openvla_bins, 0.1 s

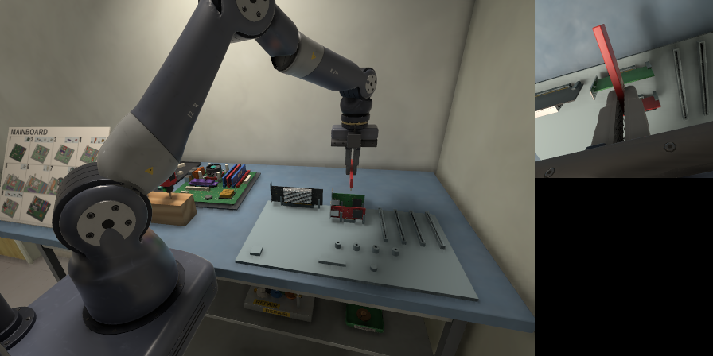R 230 -22 699, 7 90 42, 96 5 -28, 5. Base. Camera 424, -7 -90 -42

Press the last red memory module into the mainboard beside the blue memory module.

112 124 139 128 128 128 1 128 128 128
